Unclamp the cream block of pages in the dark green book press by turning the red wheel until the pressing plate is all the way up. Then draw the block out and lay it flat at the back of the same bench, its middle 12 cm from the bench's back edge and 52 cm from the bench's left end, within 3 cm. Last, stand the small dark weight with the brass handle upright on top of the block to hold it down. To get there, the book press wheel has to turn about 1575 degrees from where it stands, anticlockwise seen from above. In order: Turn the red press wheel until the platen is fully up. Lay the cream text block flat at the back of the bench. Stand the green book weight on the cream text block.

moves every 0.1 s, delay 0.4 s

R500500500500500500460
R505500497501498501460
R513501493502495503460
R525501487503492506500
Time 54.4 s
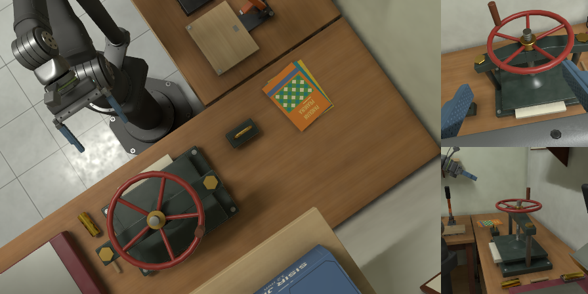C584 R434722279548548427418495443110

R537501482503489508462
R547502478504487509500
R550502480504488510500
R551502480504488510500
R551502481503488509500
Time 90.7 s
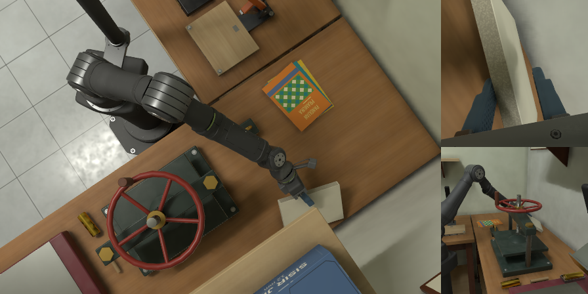C584 R575819236560557444518422440044

R496515510504500502500
R496511512503500501500
R495506516502500500500
R495502517
R497500511
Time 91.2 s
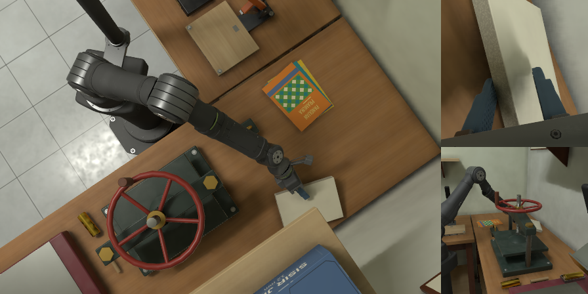C584 R573829241558563448520427434044

hold
hold
hold
R495494507
R490487515500500501486
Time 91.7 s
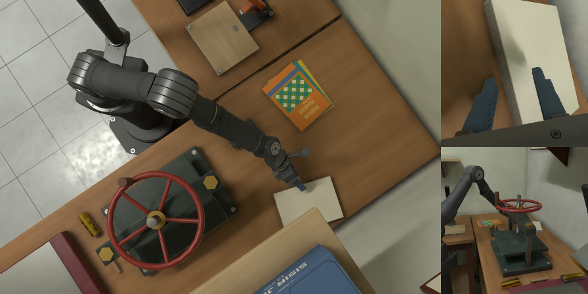C584 R571831248558564450520429433044

R482480523499501503500
R474480528498501504500
R469480530498501505500
R467480532498501505500
R466480532497501505500
R465479532497502505500
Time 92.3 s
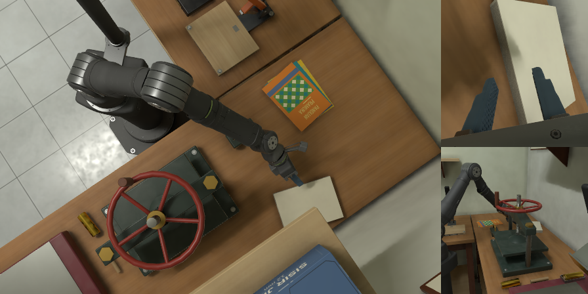C584 R567827254557565449521429433044

R465479532497502505500
R466480532497501505500
R466482531497501505500
R465483531497501505500
R464489532497501505500
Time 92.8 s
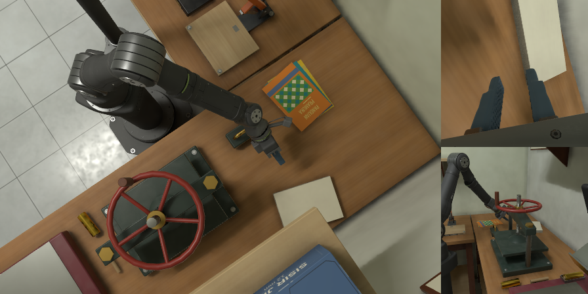C584 R550815270550567445526428436030

R463497533498501506500
R464506531499501506500
R469513526500501506500
R479516516501501505500
R488515507501500503500
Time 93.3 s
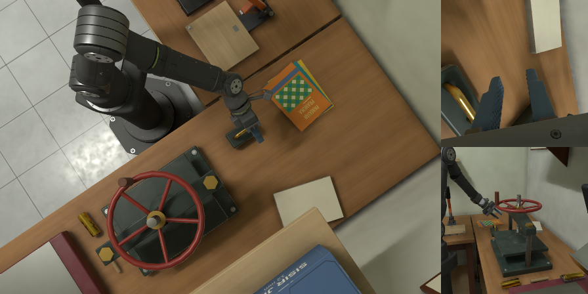C584 R531806287544567440531426440030

R495510502
hold
hold
hold
hold
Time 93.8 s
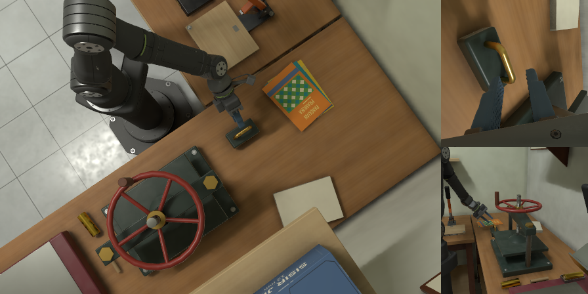C584 R517812299537571440536429440030

R503505496
R506510492500499500500
R507514490
R507514489500499500500
R508514489500499500500
R508514490500498500500
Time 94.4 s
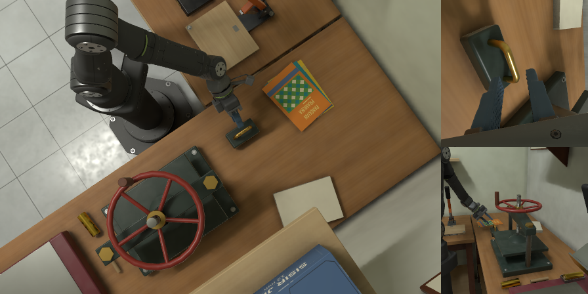C584 R517813298537571440537429440030

R507513490
R506511491500499500500
R503507495
hold
hold
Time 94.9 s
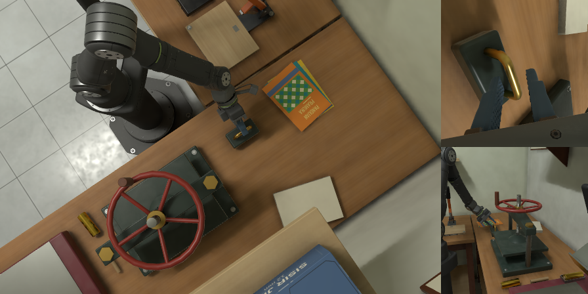C584 R521821293538571441538429440030

R500500501500500500470
hold
R500500500
hold
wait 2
R501497500
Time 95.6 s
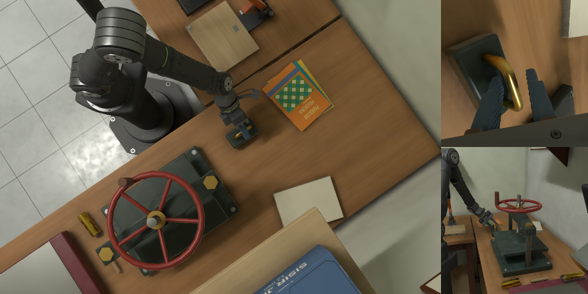C584 R523824290539571441539429441030

R501489500
R501480500
R500474500
R499471502
R499478502
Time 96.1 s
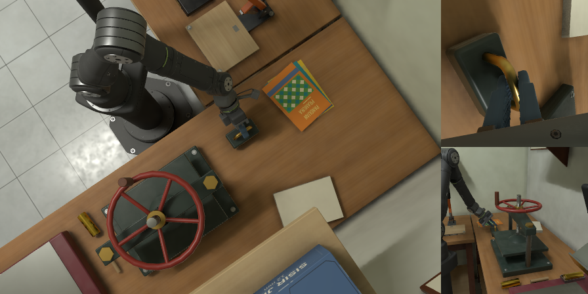C584 R523824290539571441539430440012

hold
hold
hold
R505493494
R512491487499501500500
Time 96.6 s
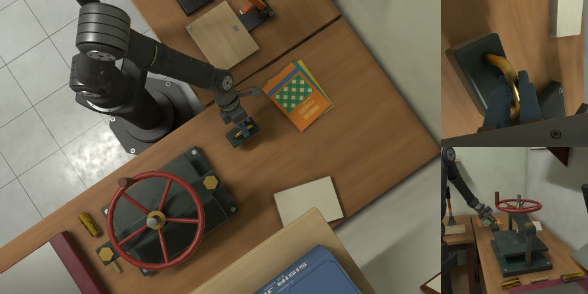C584 R523815290538571441539430440012

R519489479499503500500
R525487473499504499500
R531487466499504499500
R535488461500505499500
R536490459500505500500
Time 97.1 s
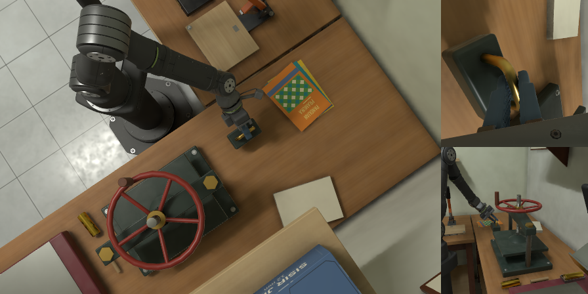C584 R525814287538571441539430440012

R536491460499505500500
R537493460499505499500
R536494461499505499500
R537494459499505499500
R537495460499505499500
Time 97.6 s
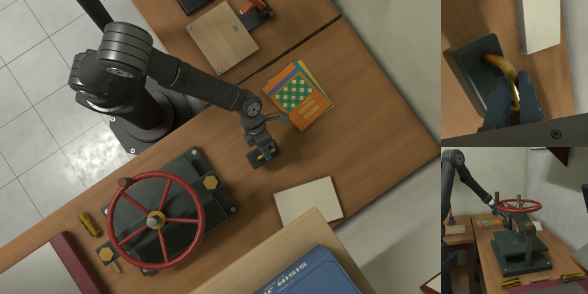C584 R542811268533571438534430437012

R538495459499505499500
R536495462499505500500
R534494464499504499500
R528496471499503499500
R520500479499502499500
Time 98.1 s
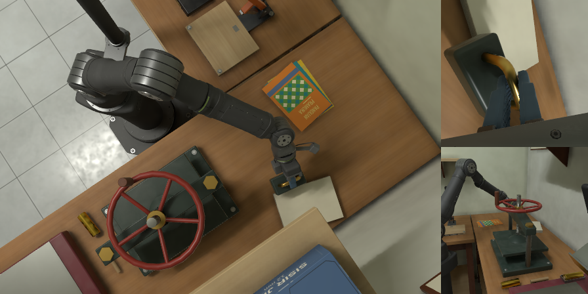C584 R562810246526571435527430434012

R513504488499502499500
R508506495
R504508498
R501509500
R500507501
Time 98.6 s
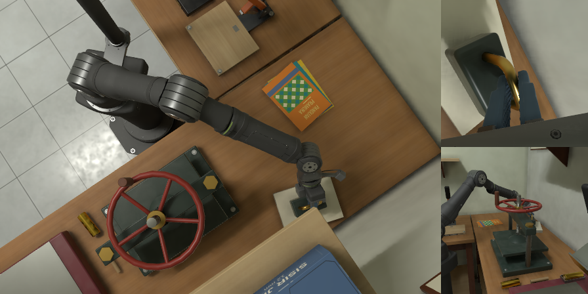C584 R578812228521571433522430432012

R500502502
hold
hold
R499496501
hold
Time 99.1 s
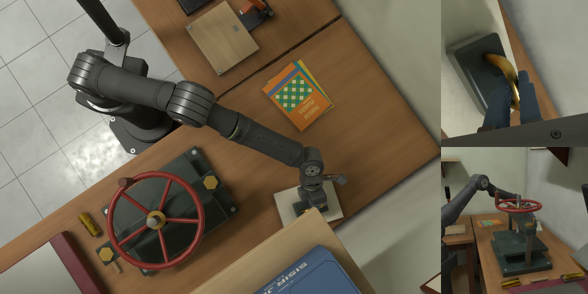C584 R580819226521571433521429432012

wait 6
R500500500500500500518
hold
hold
hold
R499503501
hold
R499500502
R498495507
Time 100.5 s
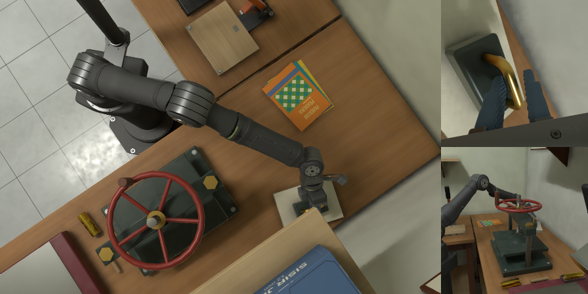C584 R580818226522571433521429433030

R496488513
R495480519
R493475523500500501540
R491470527500500501540
R491468529500500500540
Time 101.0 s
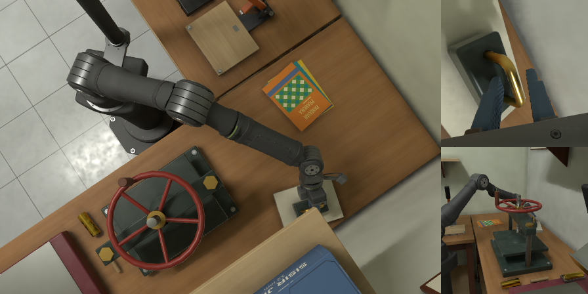C584 R579818227521571433521429432030

R490467532500500500540
R490468531501501500540
R492474525501501500540
R495485515500500501540
R498493508
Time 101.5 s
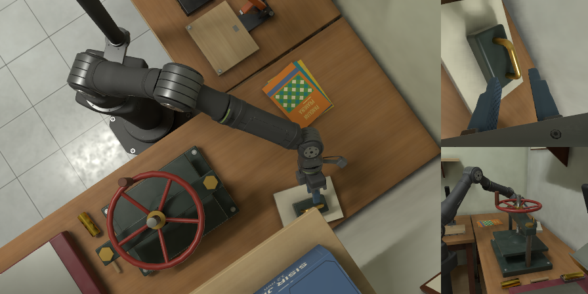C584 R576804240521571433521429433046

R500498502500500500500
hold
hold
R500500500
hold
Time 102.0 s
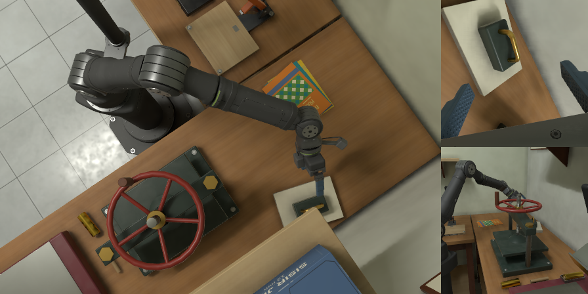C584 R572792251521571433522429433110

hold
hold
hold
hold
hold
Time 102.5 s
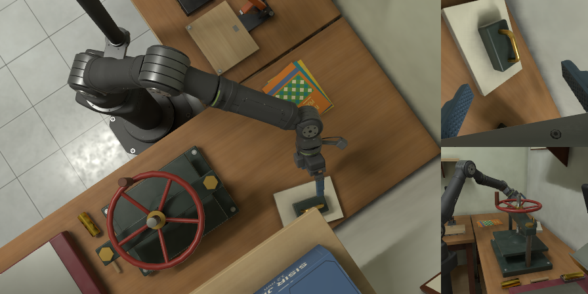C584 R572792251521571433521429432110

hold
hold
hold
hold
hold
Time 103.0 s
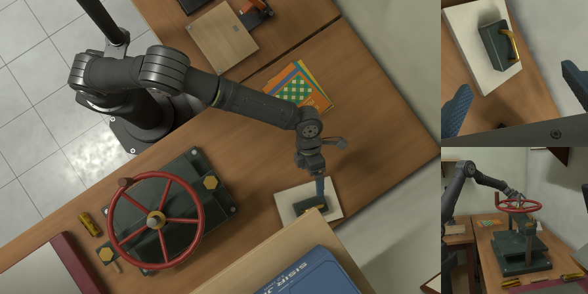C584 R572792251521571433521429432110

done
